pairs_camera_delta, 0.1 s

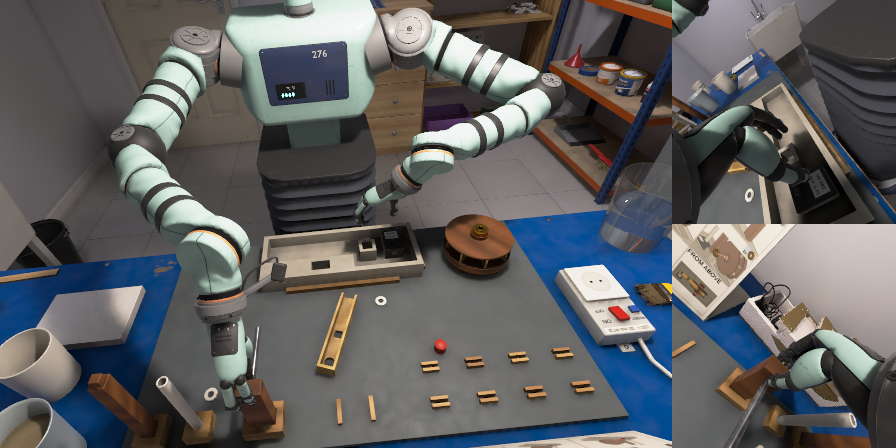R -126 229 517, 8 76 65, 7 65 -76, 18, tips 13 27 106, 19 58 108, 3 58 109. L 93 -20 817, 7 57 82, 98 -19 5, 56, tips 13 -5 105, 18 -74 105, 4 -73 105. Base. Camera 650, -7 -75 -66

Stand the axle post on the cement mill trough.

R: position x=-1 y=-7 z=-5 rotation rx=+0.1 ry=+0.0 rz=+0.0 grip=-15 thumb thumb_x=+0 thumb_y=+27 thumb_z=-10 index index_x=-1 index_y=-12 index_z=-2 middle middle_x=+1 middle_y=-13 middle_z=-5 | L: position x=+0 y=+0 z=+0 rotation rx=+0.0 ry=+0.1 rz=-0.1 thumb thumb_x=+0 thumb_y=+0 thumb_z=+0 index index_x=+0 index_y=+0 index_z=+0 middle middle_x=+0 middle_y=+0 middle_z=+0 | base forward=+0 left=+0 turn_left=+0.0
